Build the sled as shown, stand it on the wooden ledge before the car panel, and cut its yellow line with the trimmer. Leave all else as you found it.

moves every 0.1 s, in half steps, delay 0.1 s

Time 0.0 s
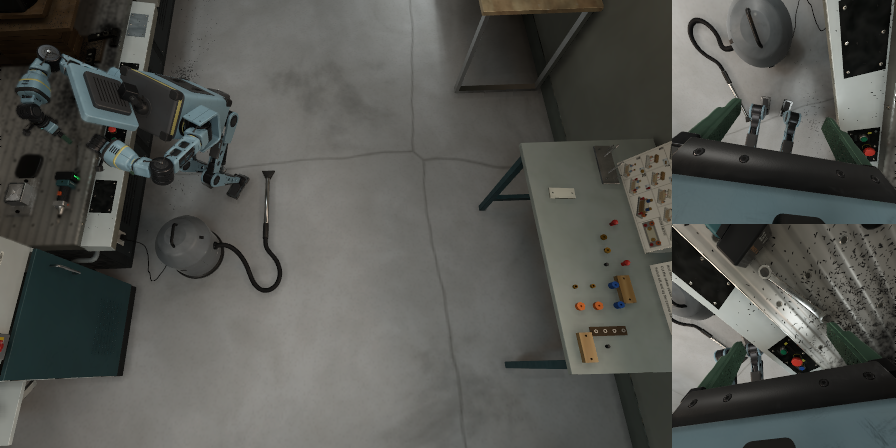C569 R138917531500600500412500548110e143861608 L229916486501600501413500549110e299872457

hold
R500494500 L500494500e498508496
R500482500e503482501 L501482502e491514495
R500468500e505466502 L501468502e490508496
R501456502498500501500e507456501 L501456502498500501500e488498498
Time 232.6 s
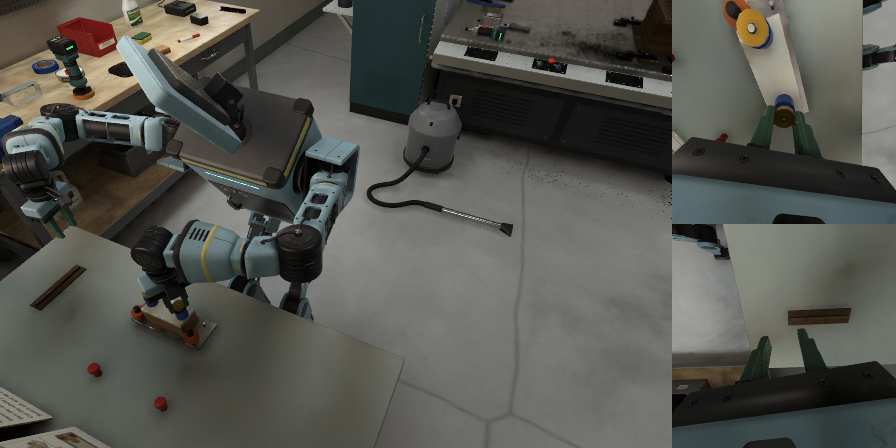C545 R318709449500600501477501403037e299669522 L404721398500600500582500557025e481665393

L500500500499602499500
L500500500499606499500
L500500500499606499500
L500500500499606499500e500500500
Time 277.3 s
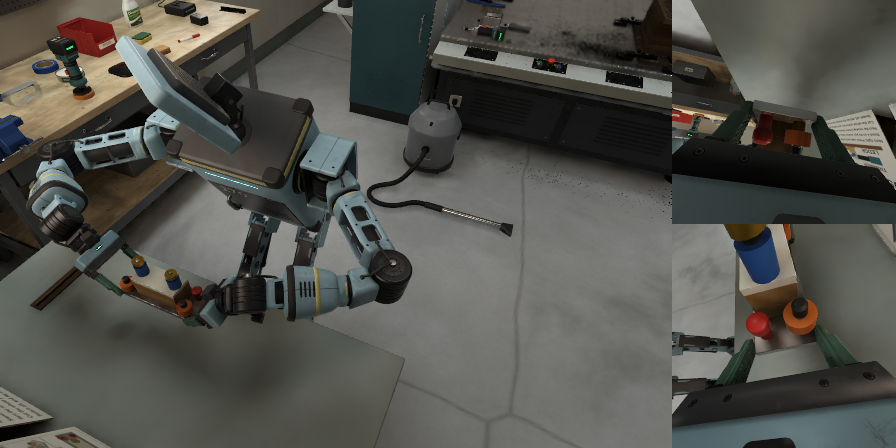C545 R373716414569565469460500409080e301685501 L417715396430565531460500409080e530688397

R521422527e499472504 L524422527501498501500
R521424527e498470509 L524422527
R520422529e500466506 L524422527
R521424527e501470501 L523422526
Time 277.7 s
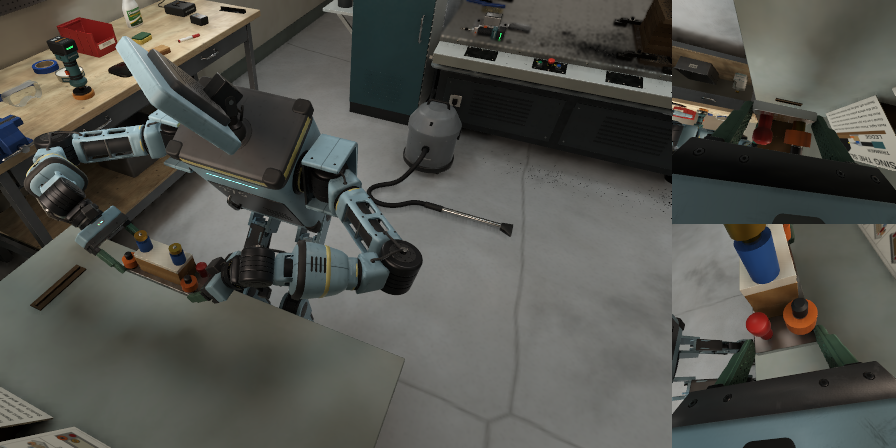C545 R378700420569565470460500408080e300678502 L422700402430565530460500408080e535681399

R520430526499498499500e500472503 L521428524
R512454516 L515452516
R505480507
R499496501
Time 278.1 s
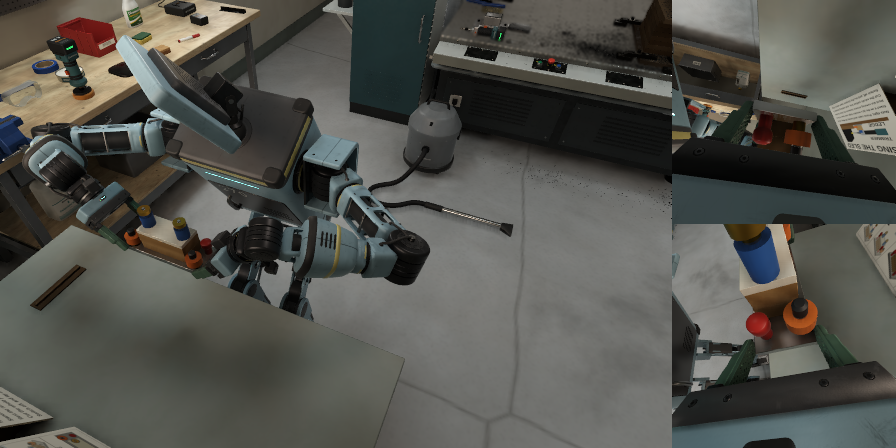C545 R382687425570565470460500408080e301672502 L426686407430565530460500408080e537676400

hold
L501492501
B500501501
L501492501 B500503504
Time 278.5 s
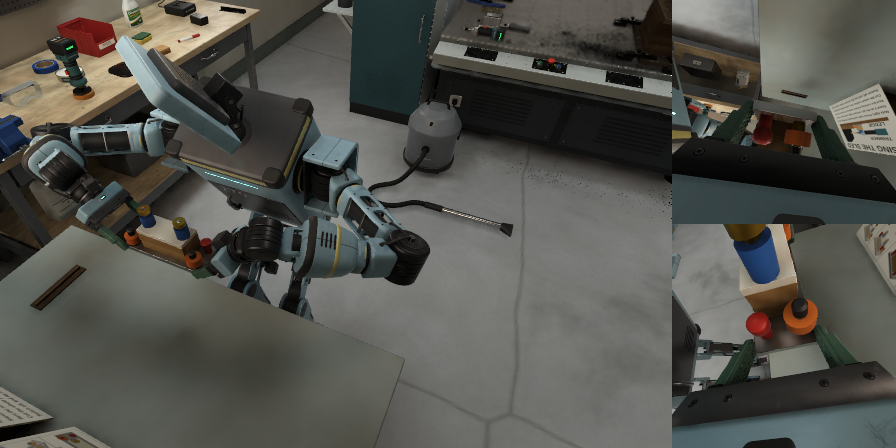C545 R382687425570565470460500408080e301672502 L426687407430565530460500408080e537676400

B501505506
B501507509
B501509511
B502511514
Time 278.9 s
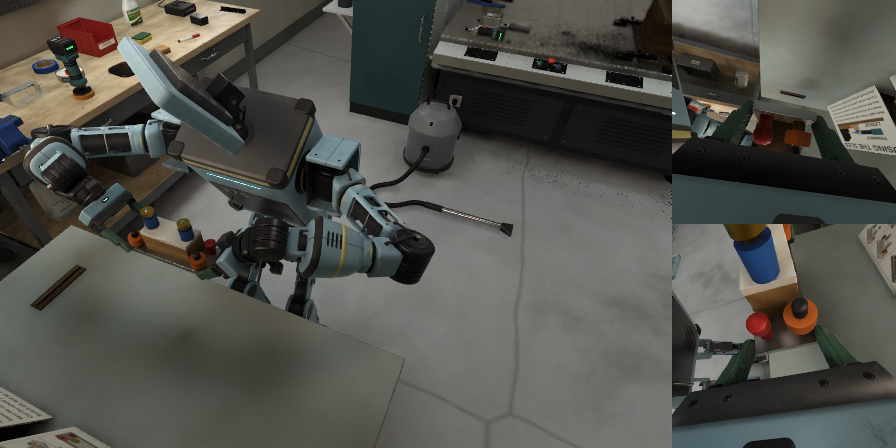C545 R385687422570565471462500408080e303672498 L430687405430565529462500408080e541676401

B502513516
B502515519
B502516521
B502518524
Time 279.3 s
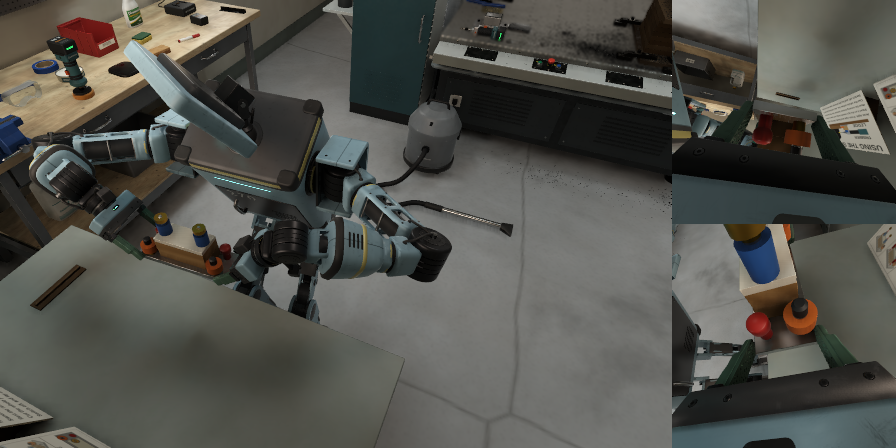C545 R395687417572565475466500406080e309672488 L440687402429565525466500406080e551676402

B502520526
B503522528
B503524530
B503525532
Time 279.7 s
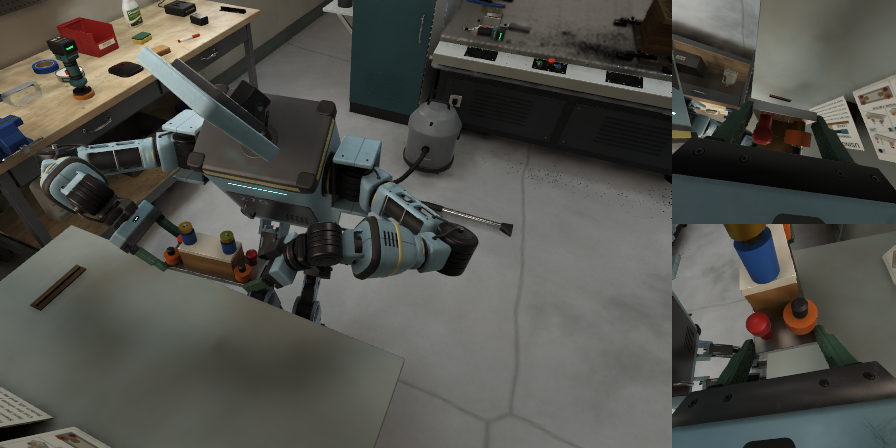C545 R410687409573565480474500403080e319672473 L457687397427565520474500403080e567676407

B503526534
B503528536
B504530537
B504531539
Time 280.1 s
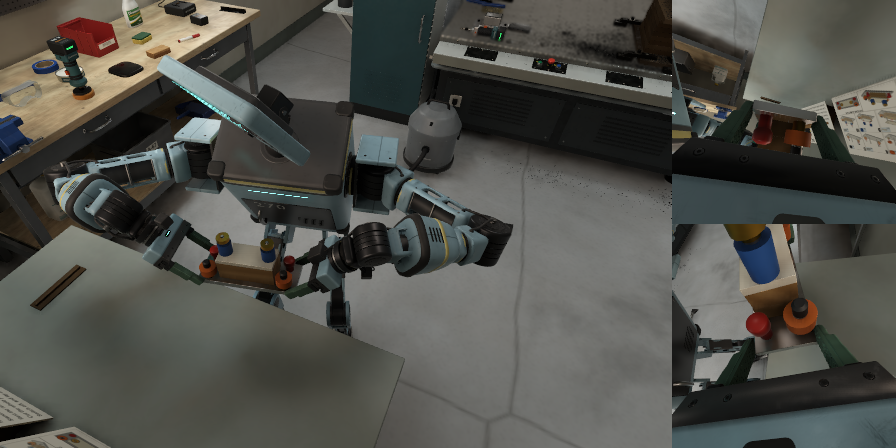C545 R432687400575565488484500401080e334672455 L479687393425565512484500401080e588676414

B504532541
B503534543
B503535544
B504535545
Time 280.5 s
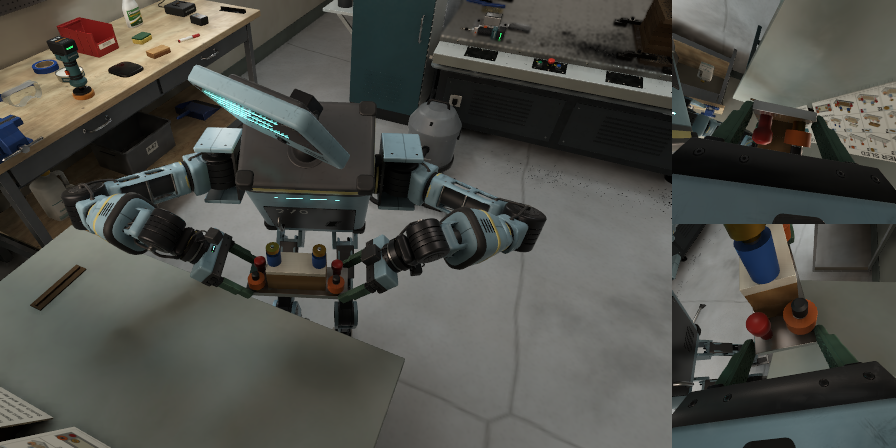C545 R459687392576565498497500400080e355672434 L507687391424565502497500400080e612676426

B504536546
B504537548
B504538548
B504539549
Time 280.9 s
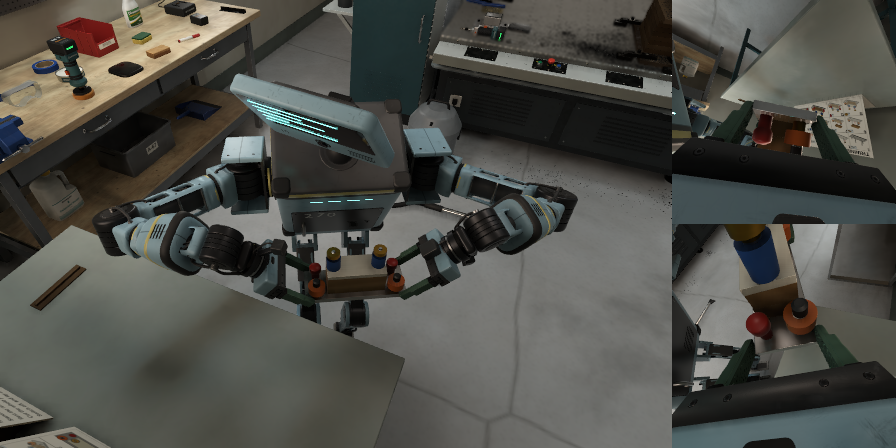C545 R491687387575565509511500401080e382672414 L538687394425565492511500401080e638676443

B504539549
B504539550
B504540551
B504540551
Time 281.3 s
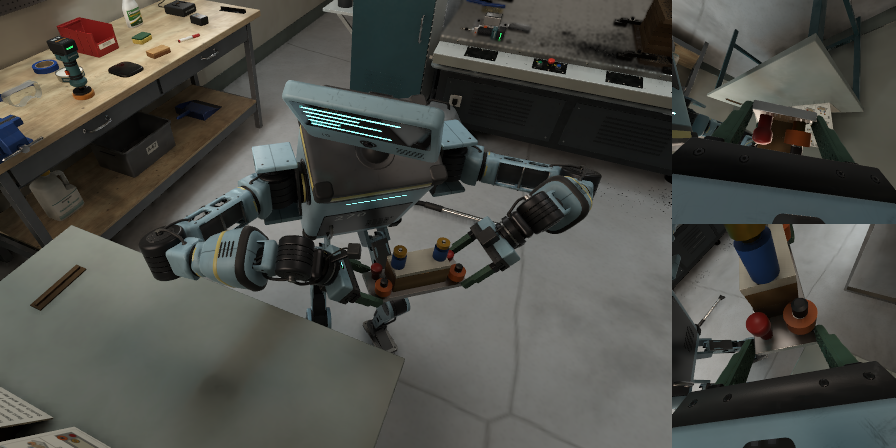C545 R525687388573565520526500403080e413672398 L571687401427565480526500403080e662676465

B504540551
B504540551
B504540551
B504540551
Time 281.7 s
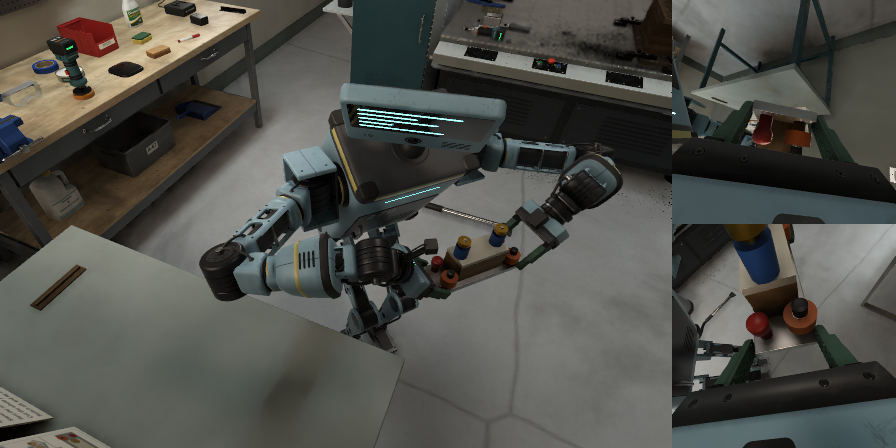C545 R565687395569565533543500410080e457672384 L607687416431565467543500410080e687676499

B504540551
B504540550
B504539549
B504538549
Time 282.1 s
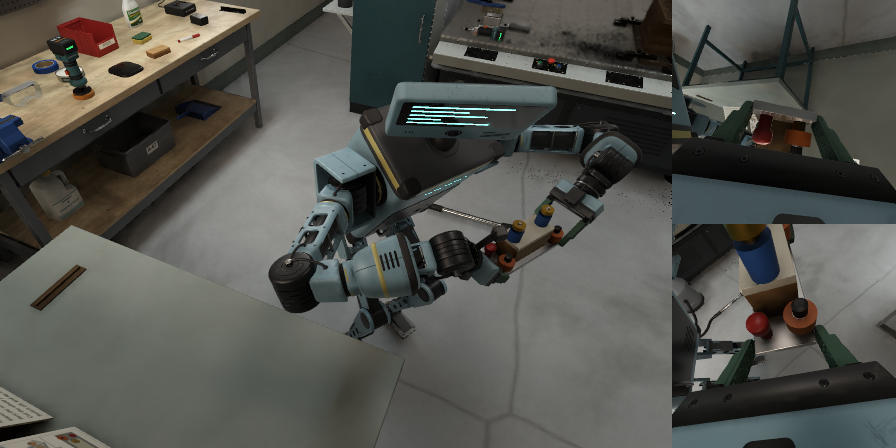C545 R594687405563565542555500416080e484672380 L633687432436565458555500416080e699676521

B504537548
B504537547
B504536546
B504535544
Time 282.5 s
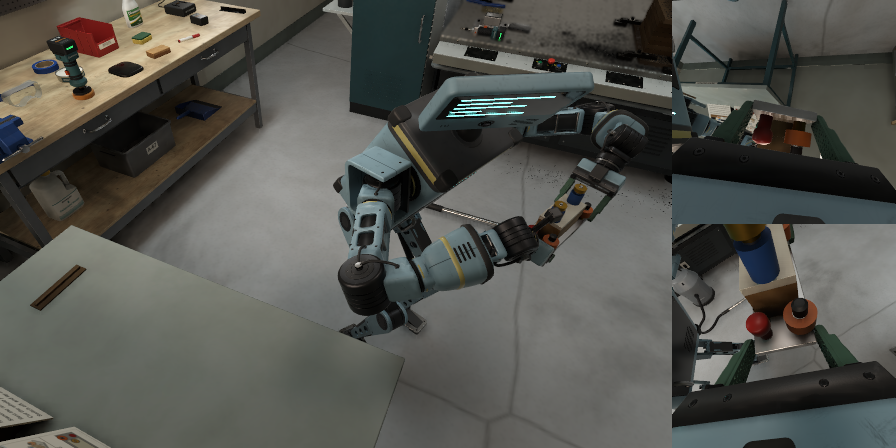C545 R623687420557565551567500425080e519672379 L658687452443565449567500425080e710676550

B504534543
B504533542
B503531540
B503530538
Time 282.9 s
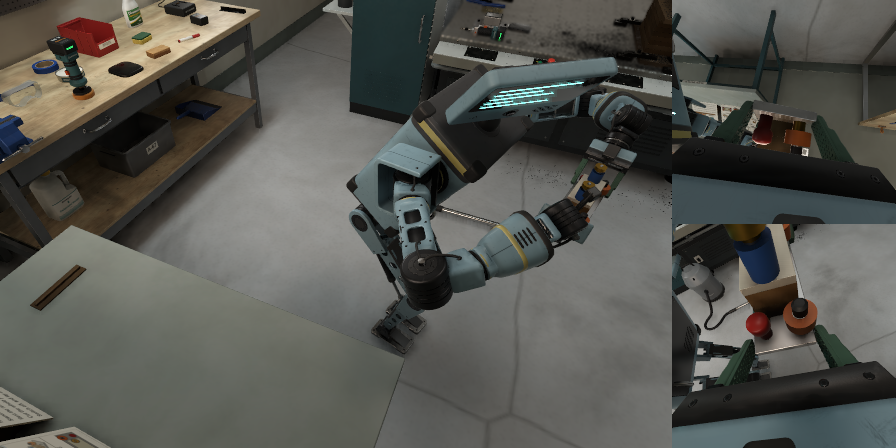C545 R648687438549565558576500435080e550672383 L678687474451565442576500435080e717676578

B503529537
B503527535
B503526533
B503524531
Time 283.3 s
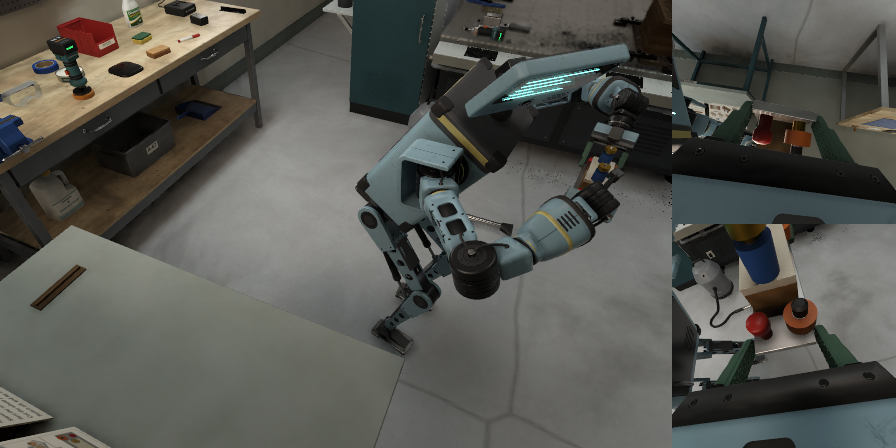C545 R667687455542565563583500444080e576672389 L692687495458565437583500444080e719676603

B503523529
B503521527
B503519524
B502517522
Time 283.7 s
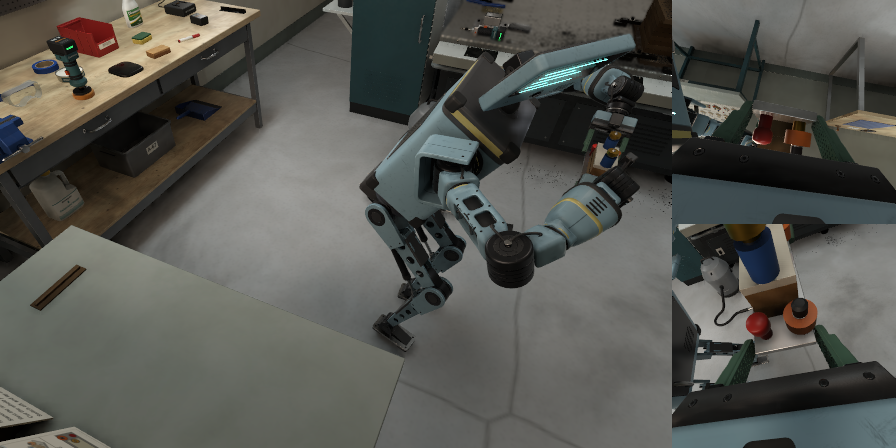C545 R680687470536565567588500452080e596672396 L702687512464565433588500452080e719676622

B502515520
B502514518
B502512515
B501510512
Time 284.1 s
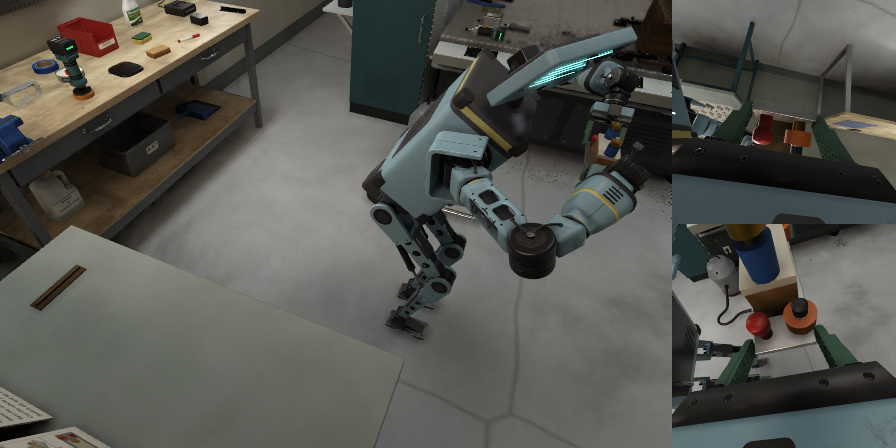C545 R689687481532565569591500458080e609672402 L708687525468565431591500458080e718676635

B501508510
B501506507
B500504505
hold
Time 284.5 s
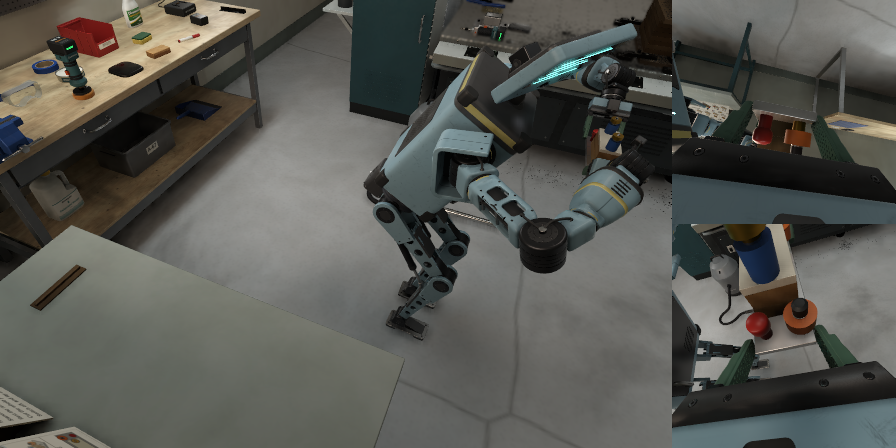C545 R693687487530565570592500460080e616672406 L711687531470565430592500460080e717676642

B502500502
B507501503
B513502507
B518504511
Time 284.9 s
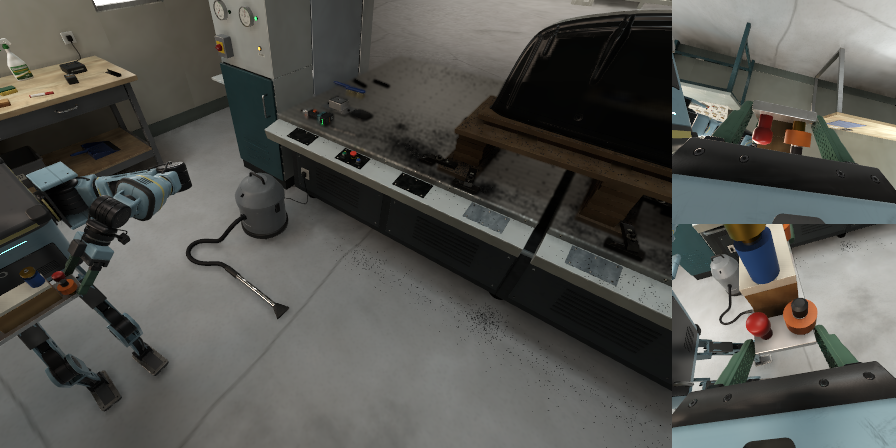C544 R301683340546565560579500439080e207669280 L329683378454565440579500439080e364672484

B524505514
B529506517
B535507521
B540508524
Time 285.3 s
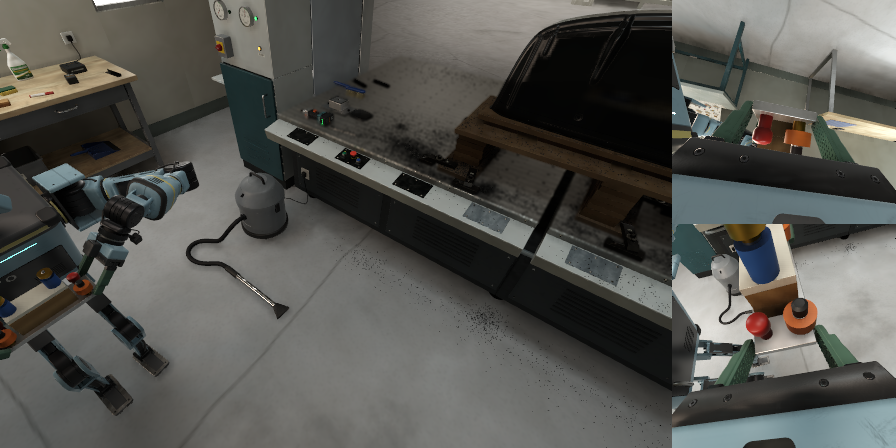C544 R314683338544565562582500442080e222669274 L341683378456565438582500442080e370672485

B544509526
B548510528
B553511531
B556512534
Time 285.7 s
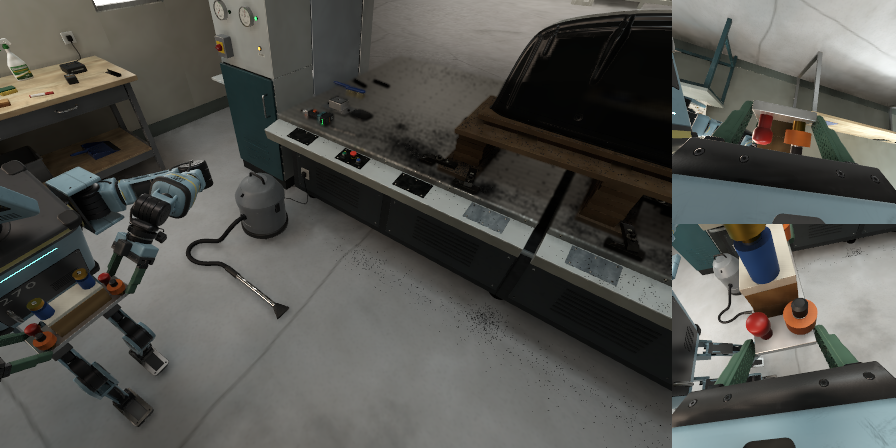C544 R339683337539565565586500449080e252669266 L362683378461565435586500449080e383672487

B559512535
B562513537
B565514539
B567515540
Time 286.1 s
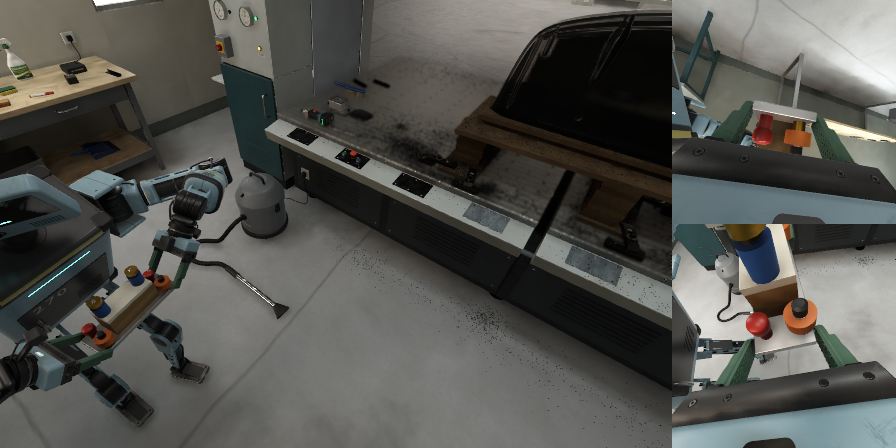C544 R372683338531565569591500459080e293669258 L391683382469565431591500459080e399672492

B569515540
B570515541
B571516542
B571516542
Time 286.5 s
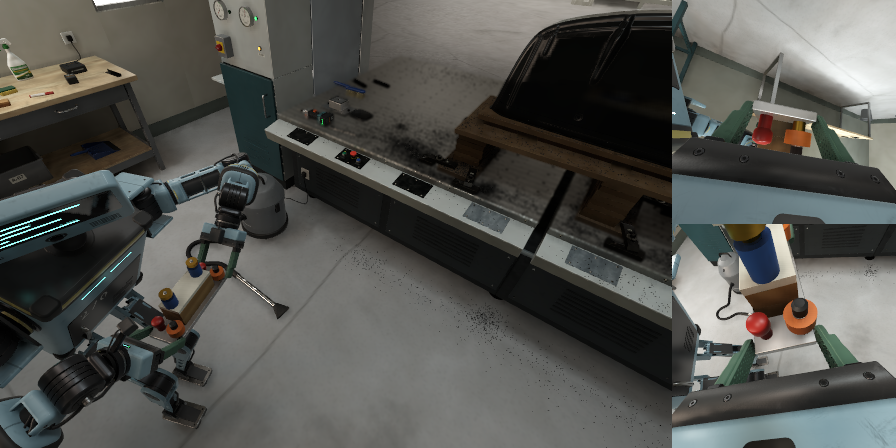C544 R410683344522565573595500470080e342669255 L423683389477565427596500470080e418672500

B570515542
B570515542
B569515541
B566515539
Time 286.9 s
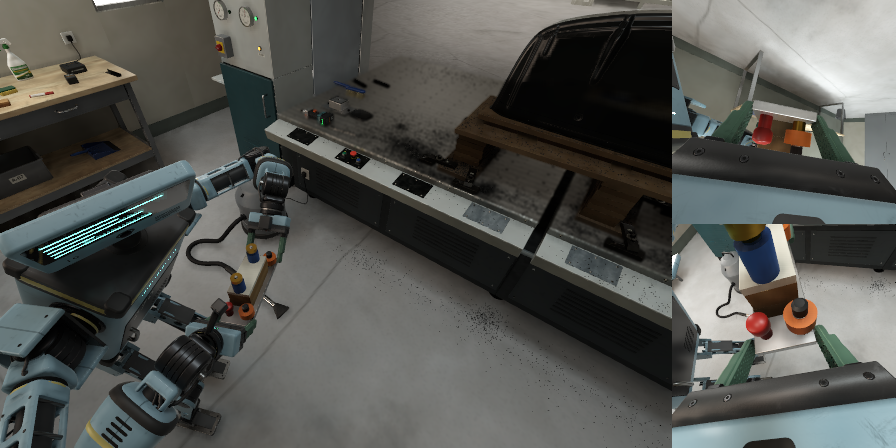C544 R448683355513565575599500483080e393669258 L456683402487565425599500483080e436672511

B564514538
B562513537
B559512535
B556512533
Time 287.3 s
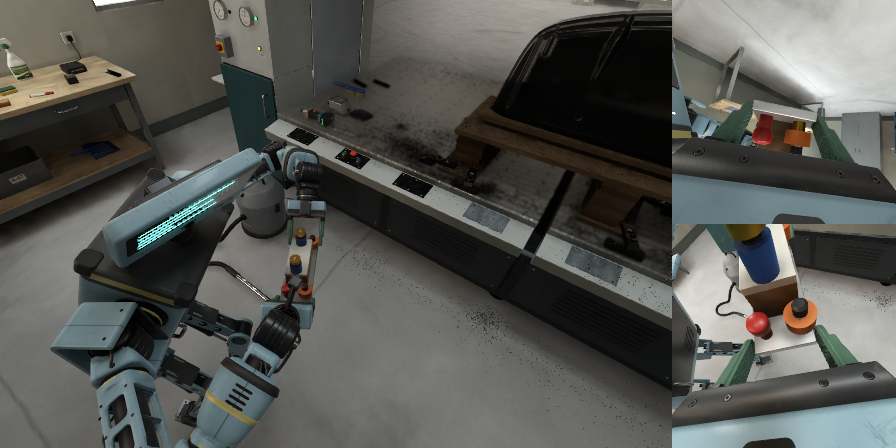C544 R482683369504565576600500495080e438669266 L484683417496565424600500495080e451672523

B552511531
B548510529
B544509526
B539508523
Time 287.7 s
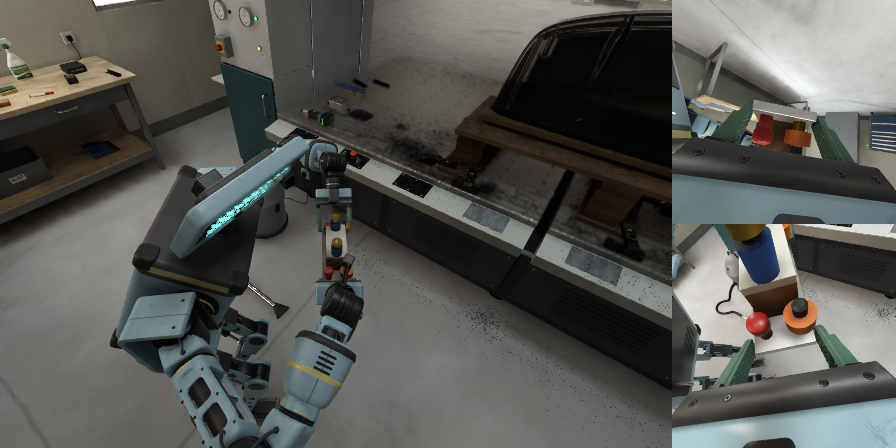C544 R508683384496565576600500505080e474669277 L505683432503565424600500505080e462672534

B534506520
B528505516
B522504513
B517504510
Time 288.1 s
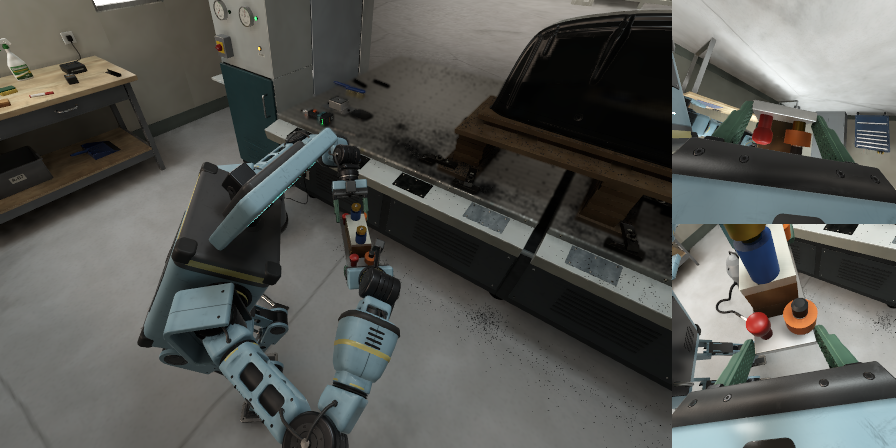C544 R524683395491565575599500511080e497669286 L518683442508565424599500511080e469672541

B512502507
B506501504
B503501502
B505501503
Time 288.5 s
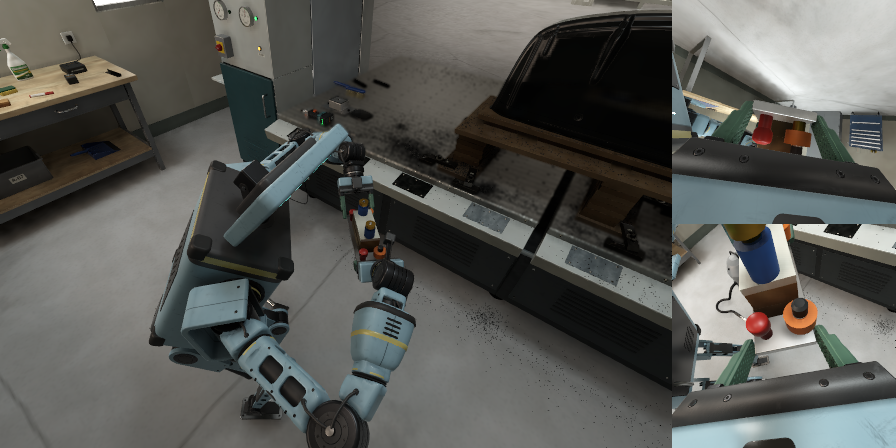C544 R530683399490565575599500513080e505669289 L523683446510565425599500513080e471672544

B511502507
B518503511
B525504514
B530506518
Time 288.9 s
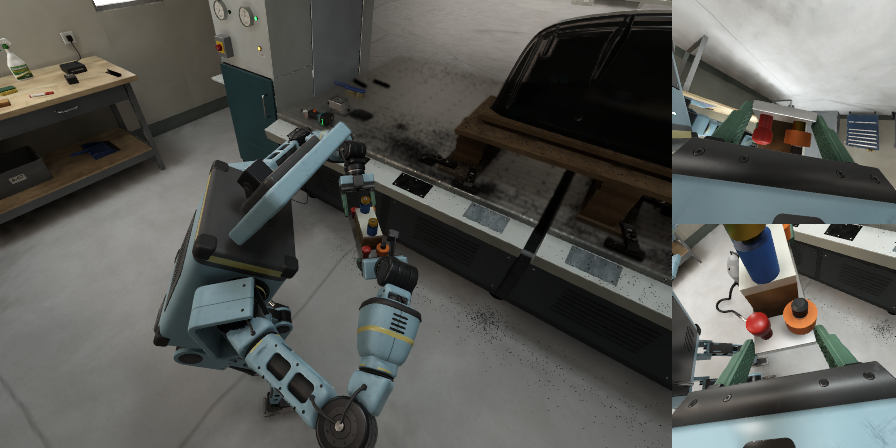C544 R533683402489565575599500515080e511668293 L525683449512565425599500515080e472672547

B534507521
B539508524
B544509527
B548510530
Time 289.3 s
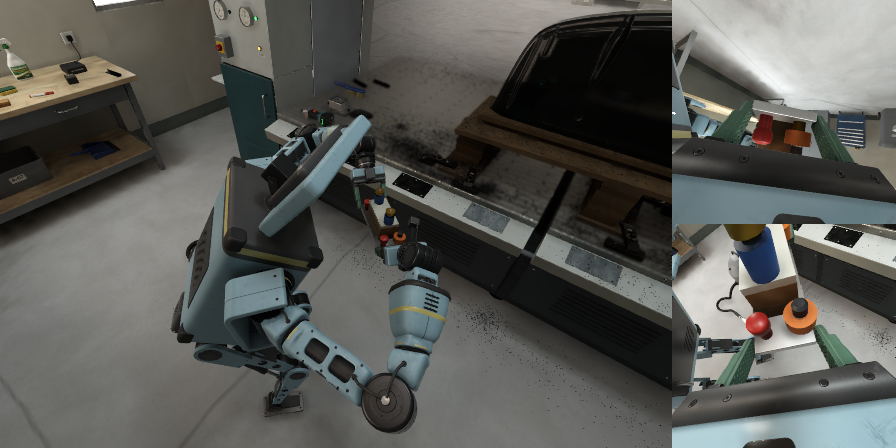C544 R548683415484565574598500521080e533669304 L537683461516565426598500521080e478672555

B552510532
B556511534
B560513536
B563514538
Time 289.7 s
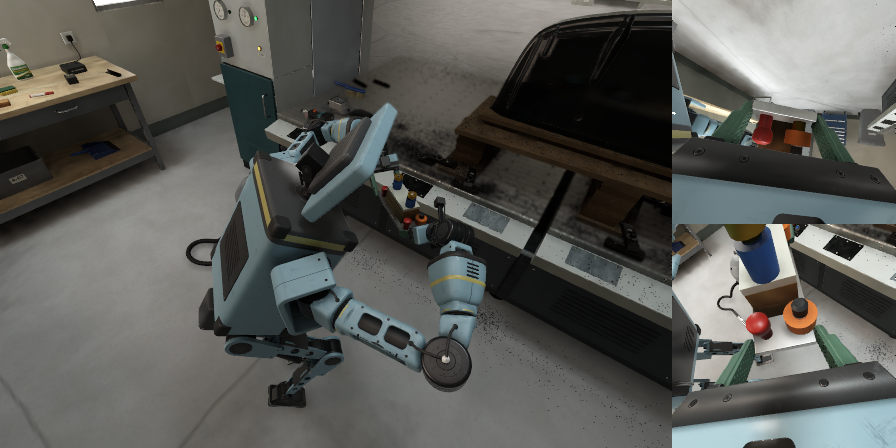C544 R569683435477565572595500531080e564669323 L553683480523565428595500531080e485672568

B565514540
B566514541
B568515542
B570515543
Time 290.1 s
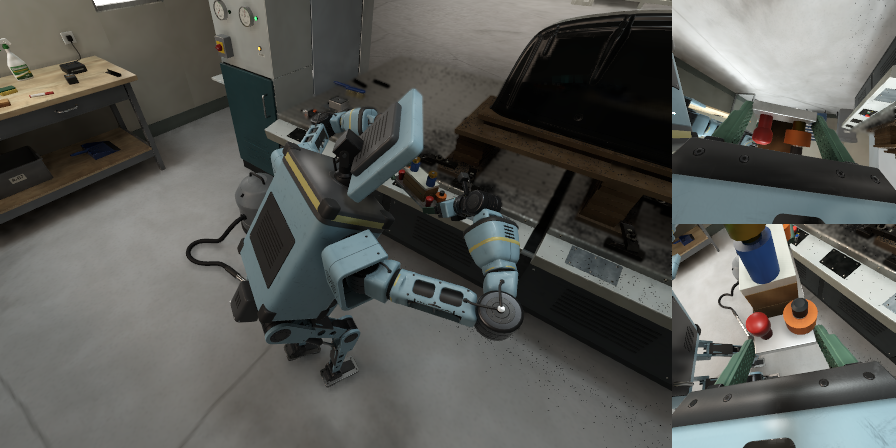C544 R592683464468565569591500542080e601669352 L571683507532565431591500542080e492672585

B571515544
B571515544
B570515543
B569515542
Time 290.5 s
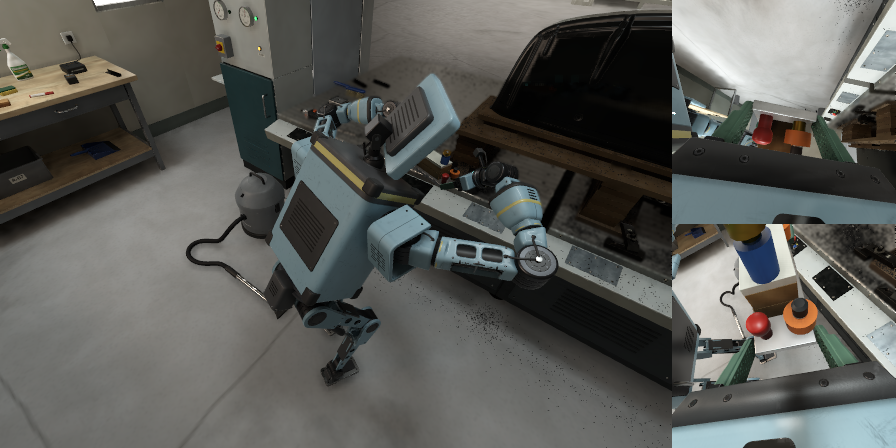C544 R613683498459565564584500554080e637669389 L586683538541565436584500554080e498672605

B569515542
B567515541
B565514540
B562513539
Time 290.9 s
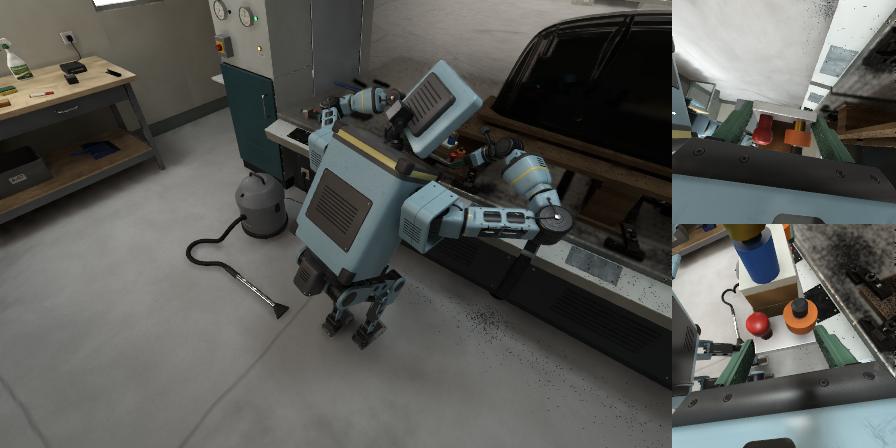C544 R628683534451565558577500564080e666668428 L597683570549565442576500564080e500672625

B558512536
B555512534
B552511532
B548510530
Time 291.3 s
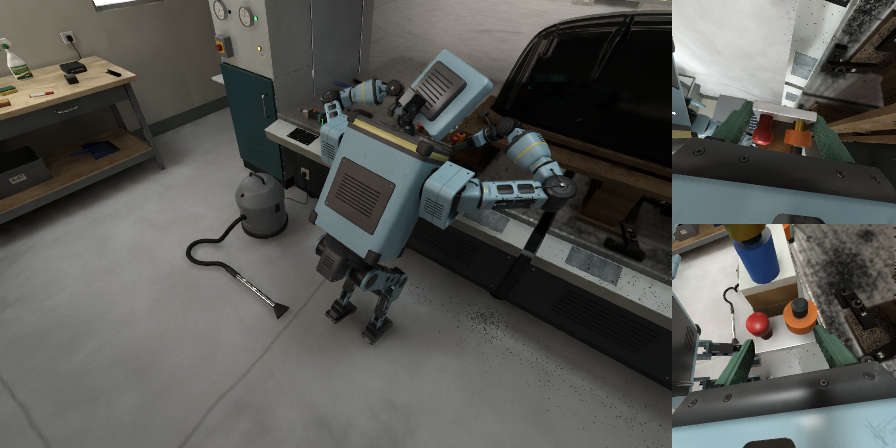C544 R638683566445565552569500573080e688669466 L602683598555565448569500573080e500672642

B544509527
B539507523
B533506520
B528505517
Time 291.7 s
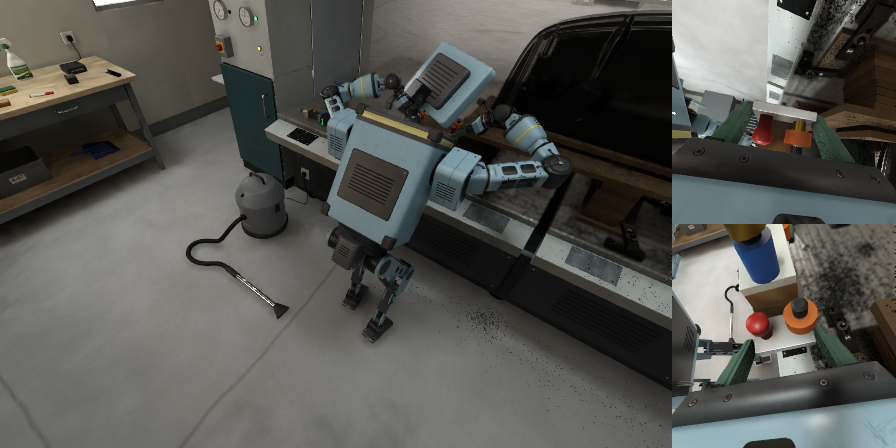C544 R642683591440565547562500578080e701669495 L605683620559565453562500578080e499672655

B523505514
B518504511
B512502508
B506501504
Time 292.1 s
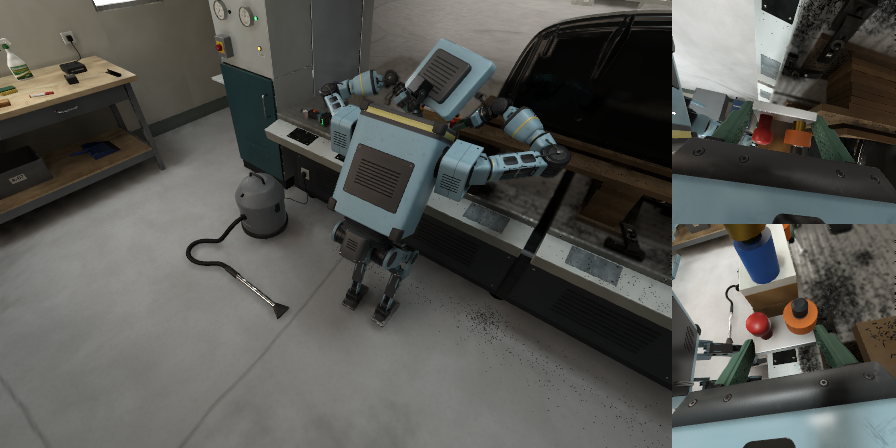C544 R644683605438565544559500581080e706669511 L605683632561565455559500581080e498672662

hold
hold
hold
hold
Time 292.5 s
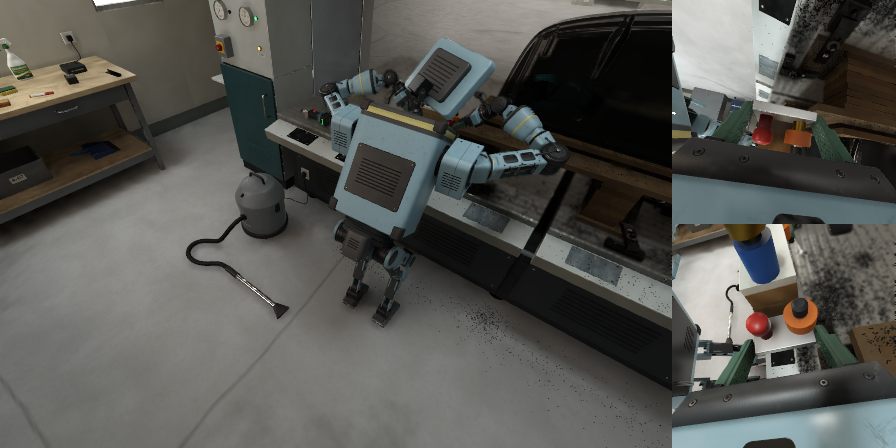C544 R644683606438565544558500581080e707669514 L605683633562565456558500581080e498672663

R501494498500500500500 L498496499500500500500
B500498500
L496494498 B501492499
B502485498
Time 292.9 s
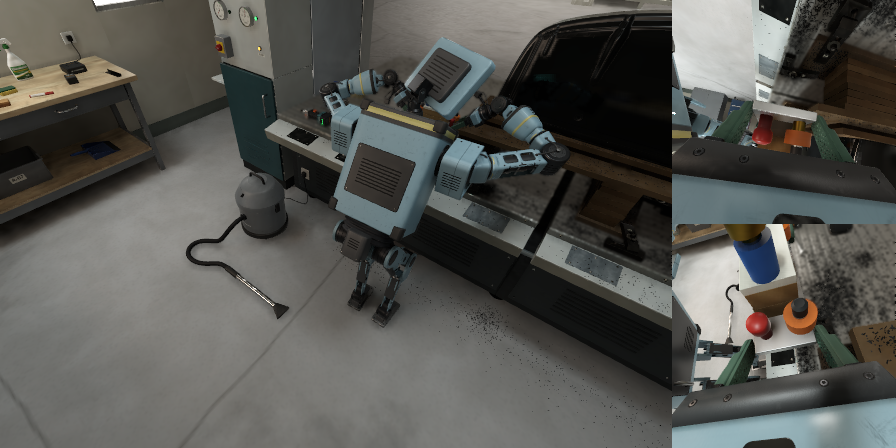C544 R644683606438565544558500581080e707668513 L605683633562565456558500581080e498672663

B503478497
B504473496
B505469495
B505468495
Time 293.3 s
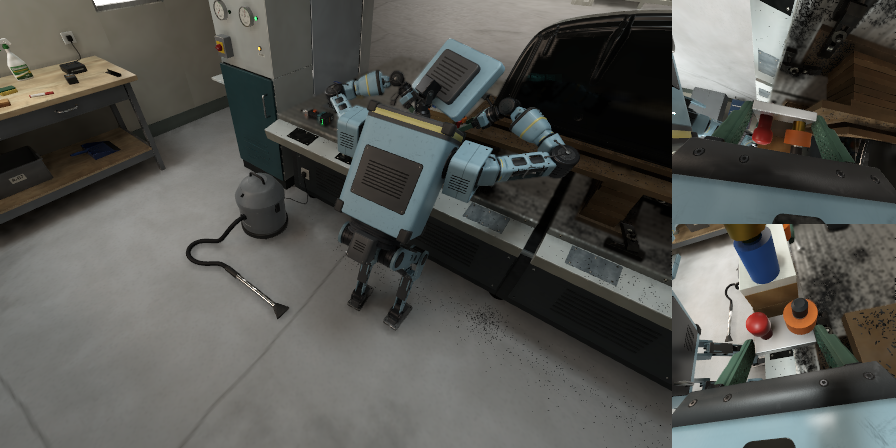C544 R653683601439565544559500581080e715668508 L614683628561565455559500581080e507672659

B504468495
B504471496
B503475496
B503480497
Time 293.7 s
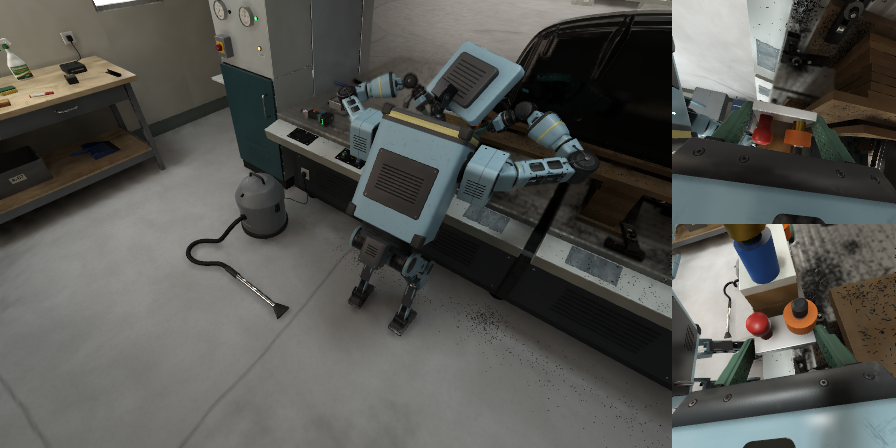C544 R667683593439565545560500580080e727668499 L628683621561565454560500580080e521672653

B502486498
hold
hold
hold
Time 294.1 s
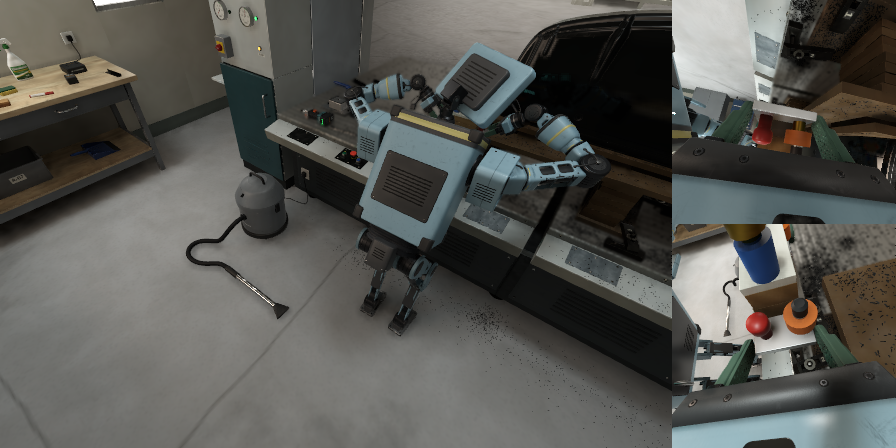C544 R673683589439565546561500580080e733668495 L635683617560565454561500580080e528672651

hold
hold
hold
hold
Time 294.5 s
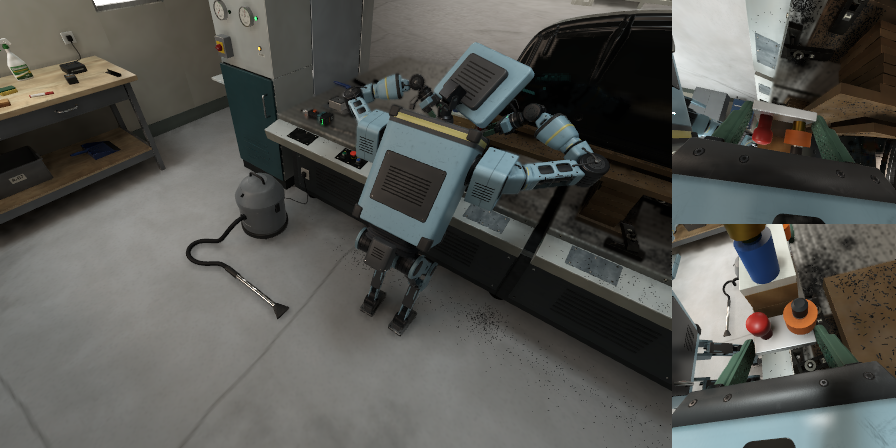C544 R672683590440565546561500580080e732668495 L634683618560565454561500580080e527672651

hold
R531498509 L529498513
R565500522 L561502525
R579504530 L576506532
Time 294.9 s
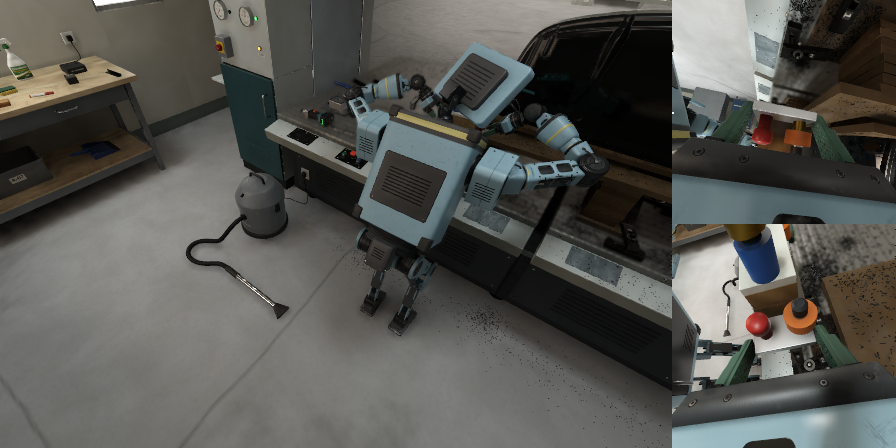C544 R674683591440565546561500580080e733669495 L636683619561565454561500580080e530672651

R576504528 L573506533
R570500525e500504509 L569502531
R570498525e499500515 L569502531
R574500527e498500521 L571502532503500499500
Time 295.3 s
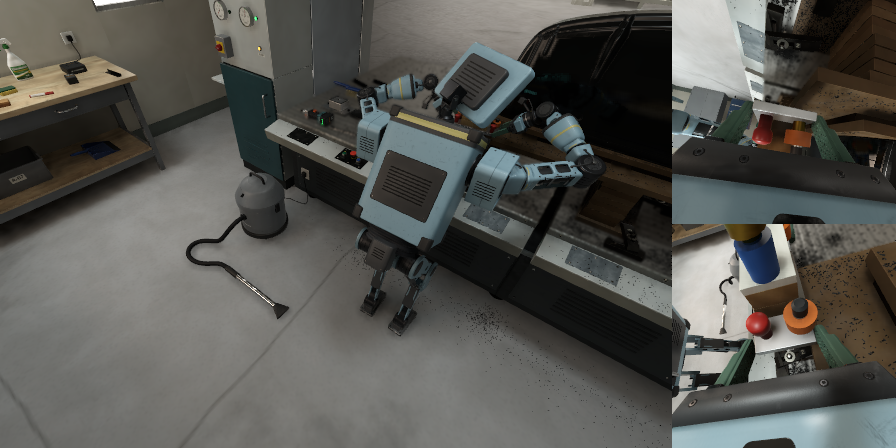C544 R691686597439565545560501580080e733672499 L653685625560565453561501579080e546673654

R573502529502502501500e498506526 L571504532
R572504526e497504528 L569506531
R566508525e496504529 L563510530
R546514519e497506523 L544516525503500499500
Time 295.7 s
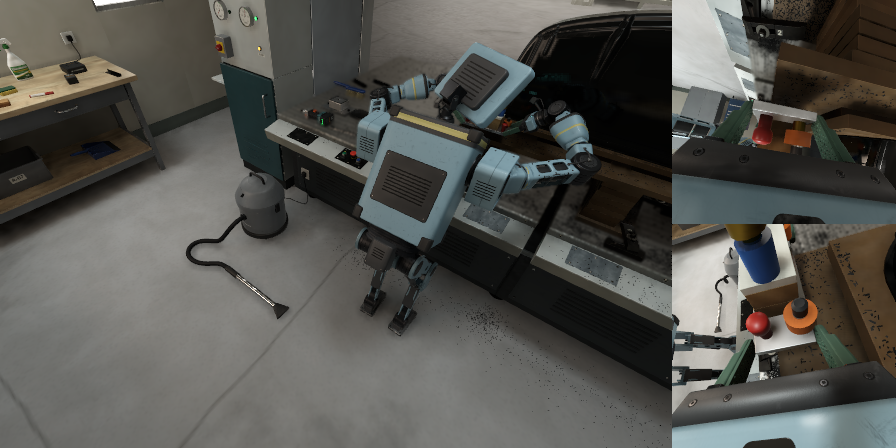C544 R708688604440565545561501580080e732673505 L670688632560565453561501579080e562674653

R524524510e499510511 L521526515
R509524505e500510504 L506526510
R504520502e500510500 L499522506
R502514501e500508500 L498516504
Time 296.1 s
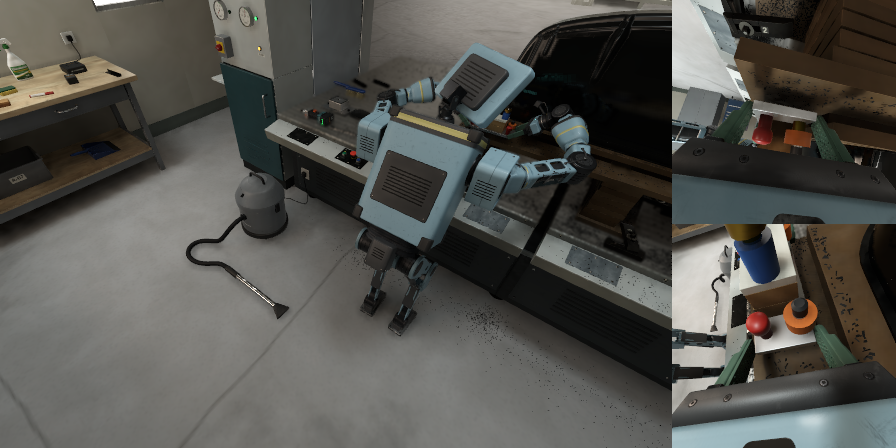C544 R715694608440565546561500579080e732675508 L677694636560565453562501579080e569676651

R501506498e500504496 L497508501
R499500497e500502496 L496502500
R497506496500502500510e501502498 L496506498500500500510
R499502497500502500508 L498504499500500500508
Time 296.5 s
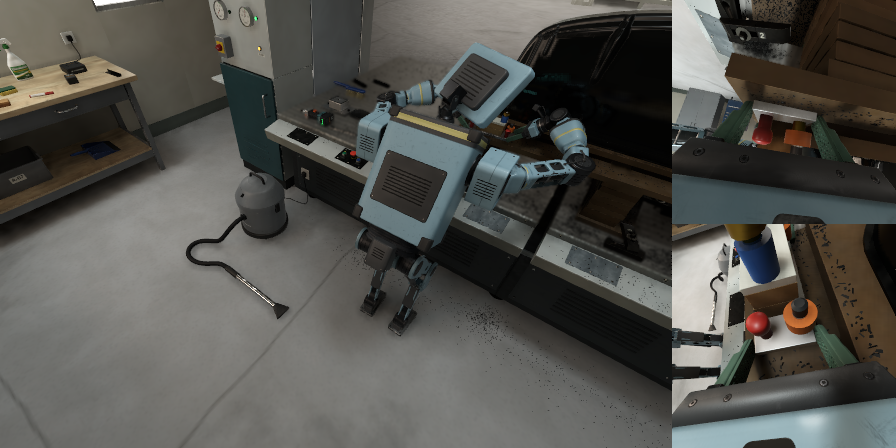C544 R715698608440565546561500579080e732677508 L677698636560565453562500579080e569678651

R499498497
hold
R503504499 L496504503
R515496488 L483496511
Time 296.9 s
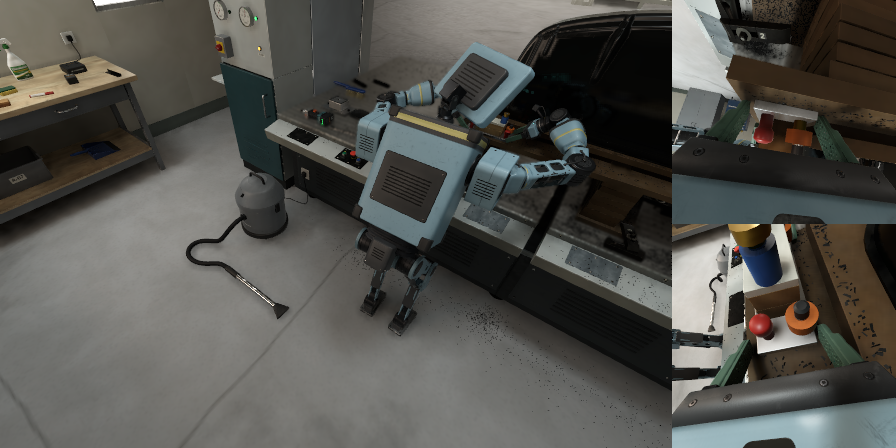C544 R715698608440565547562500579088e732677508 L677698636560565453562500579088e569679651

R524488474 L469488516
R504490457 L456488493
R476496442 L451494464
R458498433e505500426 L447498441e440494507
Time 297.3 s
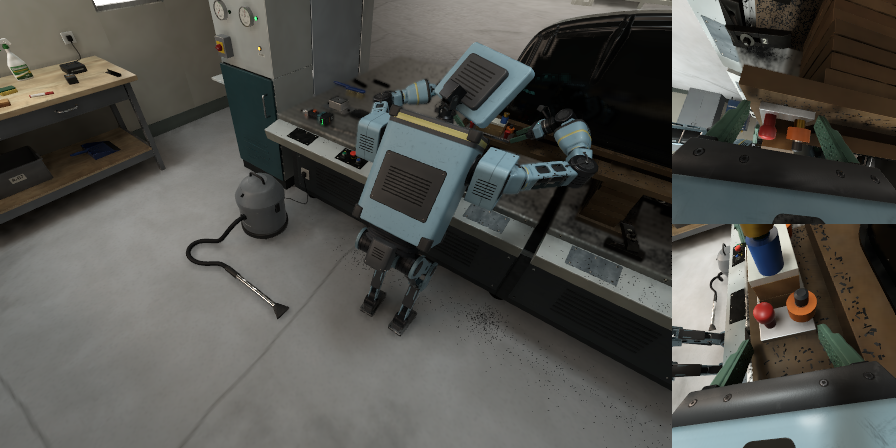C544 R718697602440565547562500579088e732677503 L671696637560565453562500579088e563678652

R450498431e502496427 L447498432
R447500437e498498429 L454500431
R448502448 L466502435
R454506481 L494504450
